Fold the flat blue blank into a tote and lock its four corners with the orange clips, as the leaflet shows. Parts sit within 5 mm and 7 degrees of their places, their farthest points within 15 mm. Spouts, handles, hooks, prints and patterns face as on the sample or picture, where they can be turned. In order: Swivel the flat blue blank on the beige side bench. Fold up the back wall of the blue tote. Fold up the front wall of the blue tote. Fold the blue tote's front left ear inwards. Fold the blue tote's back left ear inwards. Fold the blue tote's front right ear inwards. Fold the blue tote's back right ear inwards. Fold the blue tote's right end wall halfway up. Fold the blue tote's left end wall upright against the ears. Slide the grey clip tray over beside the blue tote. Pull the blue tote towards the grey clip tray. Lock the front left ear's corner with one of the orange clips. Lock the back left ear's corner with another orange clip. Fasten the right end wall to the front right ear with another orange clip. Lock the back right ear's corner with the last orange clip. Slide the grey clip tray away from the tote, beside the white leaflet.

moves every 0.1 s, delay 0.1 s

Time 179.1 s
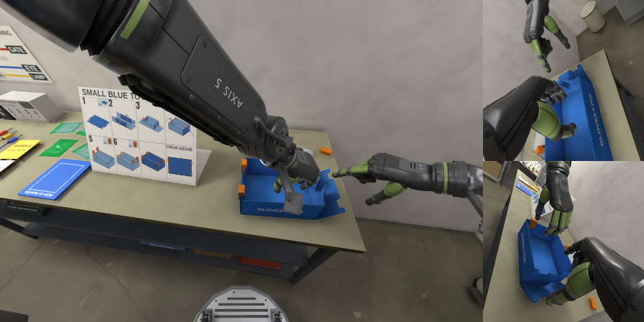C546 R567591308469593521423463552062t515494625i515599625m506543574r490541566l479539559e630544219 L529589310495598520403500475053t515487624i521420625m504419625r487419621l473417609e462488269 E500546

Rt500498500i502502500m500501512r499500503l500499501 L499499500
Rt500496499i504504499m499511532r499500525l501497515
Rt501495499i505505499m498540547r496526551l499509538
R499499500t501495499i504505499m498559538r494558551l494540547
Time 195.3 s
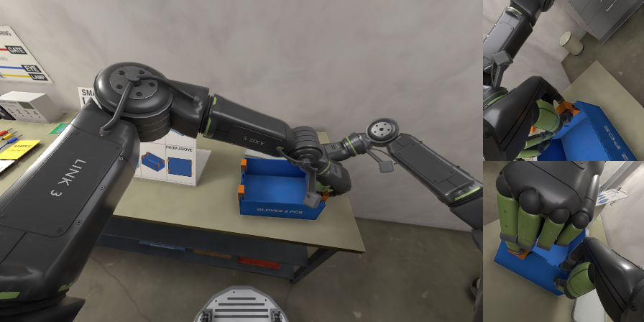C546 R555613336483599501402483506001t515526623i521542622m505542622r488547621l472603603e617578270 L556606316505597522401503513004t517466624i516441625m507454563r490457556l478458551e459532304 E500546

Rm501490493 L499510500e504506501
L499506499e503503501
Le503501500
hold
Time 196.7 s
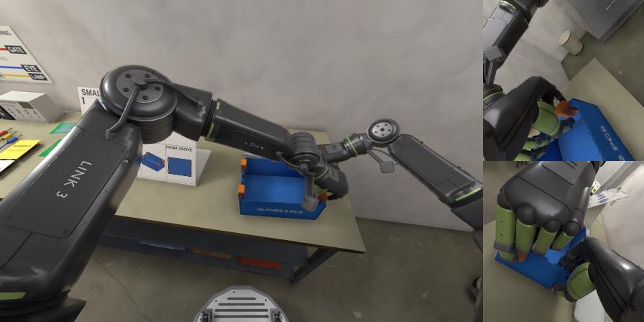C546 R555614336483599501402483506040t515511624i522566626m504566625r487566622l472604603e617578269 L556609316505597522401503513025t516481624i515424625m507456566r490458559l479460553e460533304 E500546

R504498499t500508501i499500501m500507500r500506499 L499484499m500500506r500500504l500500502e494506503
R504496499t500509501l500501500 L498473499r500500502l500500502e490507504
R503485499i500497501 L493469499m500500503r500500502e485508505
R501473499 L485472499r500500502e480508505
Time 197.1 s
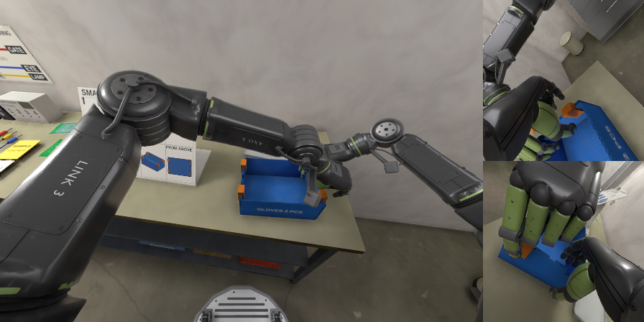C546 R558613335483598501402483506056t515510625i521582625m504580625r488580622l472604602e618577269 L556603316506597522401503513034t515487624i515419625m507457573r490459563l478460557e457535305 E500546

R500466499t500502500 L472478499r500500502l500500501e472502504
R503468499499501500500 L461485498r500501501e463492501
R513476503498506500500l500498501 L454489497r500501501e458482496
R523487507496512500500l500496502 L451492494498500499500l501501501e456480492
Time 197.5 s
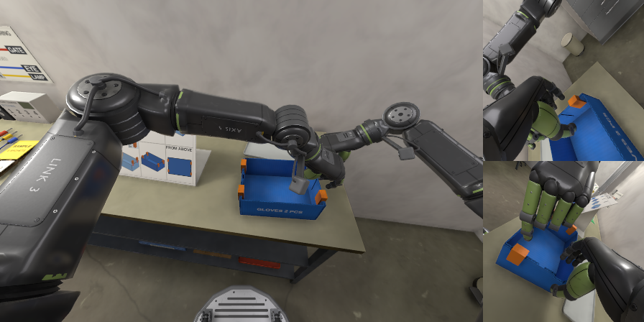C546 R559601336483599501402483507052t515513625i521580625m504580625r487581622l472604602e619573270 L545593315506597523401503513034t515487624i515419625m507456574r490459566l478460559e444535306 E500546

R528493510494515499500l501494503 L450494490497498498500e454476487
R527496512494516500500l501493503 L448496488496497497500e452479483
R523499513494517501500l500493503 L447497487495497497500e448491482
R519501513495517503500 L447498486495496496500
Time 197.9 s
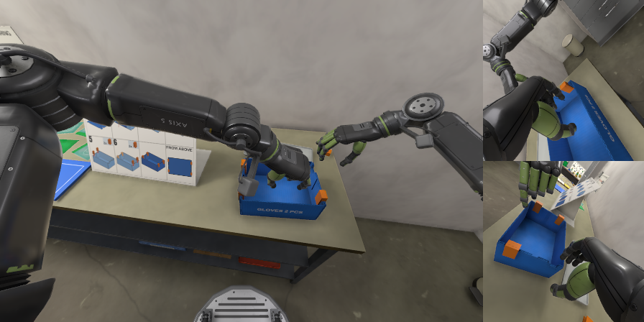C546 R570597340483598497405485528052t515513625i521580625m504580625r487581622l472598605e621570268 L524591311509598519401507510034t515487624i515419625m507456574r490460566l479461560e423525301 E500546

R514501514496516505500l500492503 L447498485495496496500
R512502513496516506500l501490502 L447498486496497496500
R510502513496516507500l500492502 L447498486496497497500
R509503514497516507500 L447498486495496497500
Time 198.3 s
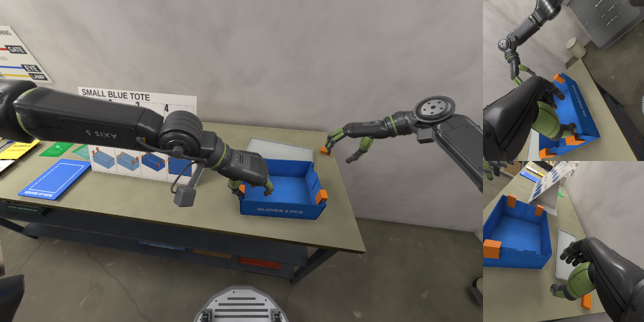C546 R577598346475597494417482552052t515514625i521580625m504580625r487581622l472589609e622570267 L501590305514598514401514504034t515487624i515419625m507456574r490460566l479461560e398529290 E500546

R507503514497516507500l500498500 L447498485495497497500
R506504513496516507500 L447498486495497496500
R506503513496516507500 L447498486495497496500
R506504513497516507500 L446498486495497497500
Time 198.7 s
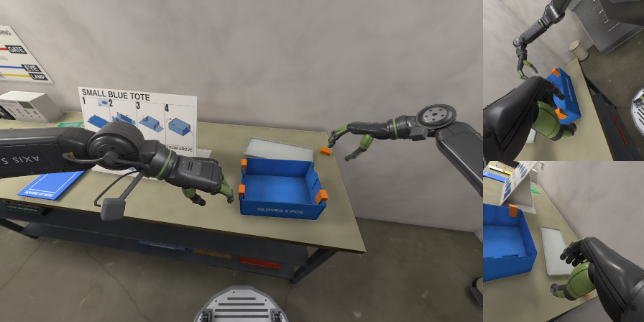C546 R580600353464593496434477572052t515514625i521580625m504580625r487581622l472583609e622572266 L479589299520598508402520498034t515487624i515419625m507456574r490460566l479461560e376540270 E500546

R506504513497516508500 L446499486495497497500
R507503514496516508500 L451498487496497497500
R507503514496516507500 L469499492497498498500
R506504512497515506500
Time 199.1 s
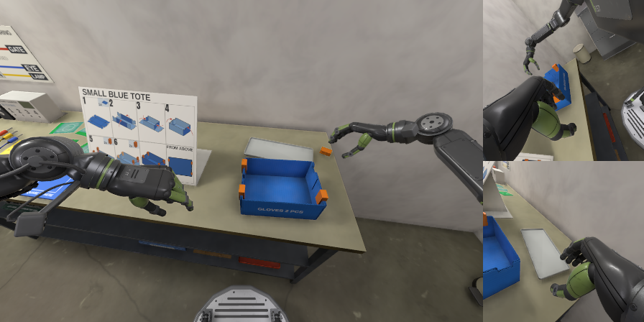C546 R583602360453588501456476586052t515514625i521580625m504580625r487581622l473583609e622574265 L458589292526597504404526491034t515487624i515419625m507456574r490460566l479461560e365551243 E500546

R504503507498509504500
L500499500
hold
R499498499
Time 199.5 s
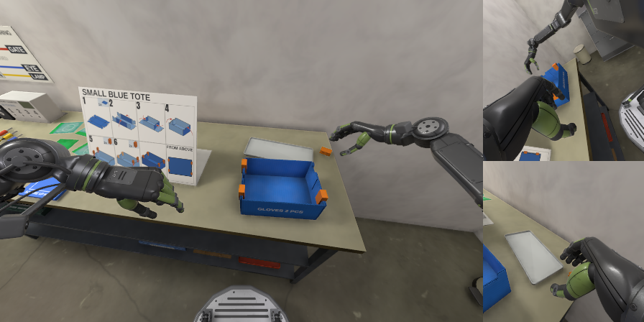C546 R584603363448585505470477593052t515514625i521580625m504580625r487581622l473583609e622574265 L455589292526597503404526491034t515487624i515419625m507456574r490460566l479461560e365552240 E500546

R499498499
Rt500497500i499504501m500496498r500499500
Rt500489501i498512501m501479488r500485495l501493500
Rt500481500i496519500m501466469r501466477l504473493
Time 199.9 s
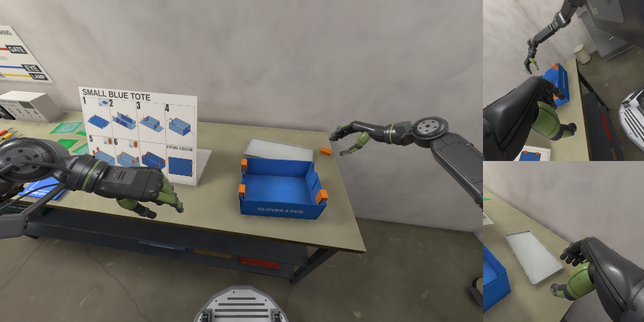C546 R584603363448585505470476593052t515513625i521581626m504579625r487581622l473583609e622574265 L455589292526597503404526491034t515487624i515419625m507456574r490460566l479461560e365552240 E500546

Rt500478498i495518498m502470460r502463458l506457472
Rt500484497i496514497m501484466r503477454l505465456
Rr502491470l503483462
Rt500497499m501498493r500498488l500499479
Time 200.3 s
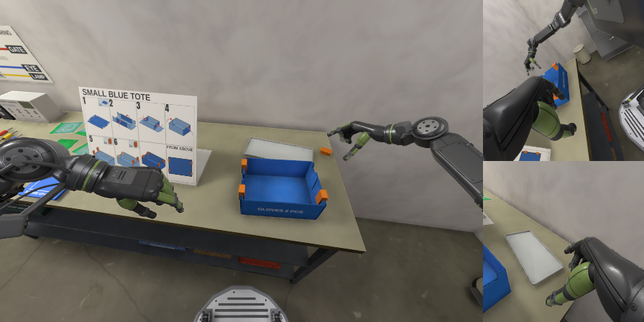C546 R584603363448585505470476592067t515491624i516602625m506544585r490541582l478540583e622574265 L455589292526597503404526491034t515487624i515419625m507456574r490460566l479461560e365552240 E500546

Rm500500495r500500498l500501492
R500499500500501501500t500510502i500494502m500501496r500501496l500501495e501497499
R502501505499507503500t500517502i500488502m500501497l501500497
R505503510497513506500t500516501r500500497
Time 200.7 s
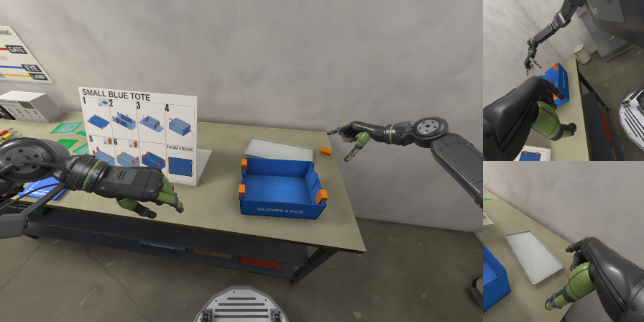C546 R584603364448585505471476593070t515490623i515605624m506543576r490540569l478539561e622574265 L455589292526597502404526491034t515487624i515419625m507456574r490460566l479461560e365552240 E500546

R506504512496515507500t500511500i500488500
R506504513496516508500t500504499i500490499
R506503513497516508500t500503500i500498500
R505503513497516507500t500513499i500493500m500500499r500500499l500500499
